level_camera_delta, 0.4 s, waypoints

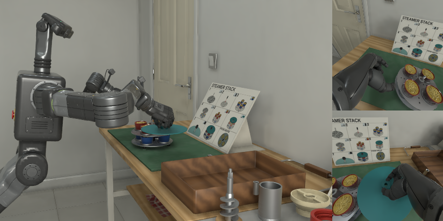R -9 307 1411, 5 82 57, 100 0 -8, 12, tips 15 28 124, 15 65 125, 7 45 63, -10 41 57, -22 41 52. L -161 287 1697, 56 73 -40, -58 0 -82, 37, tips 15 -11 125, 15 -82 126, 6 -44 74, -10 -40 65, -22 -39 59. Base. Camera 443, 0 17 99, 100 0 0

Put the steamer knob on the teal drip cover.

R475452574500497500488t502519494i503482494m500500500r500502499l500501499 L523519588502489502487t500490499i500513499m500500499r500500500l501500499 B500500500
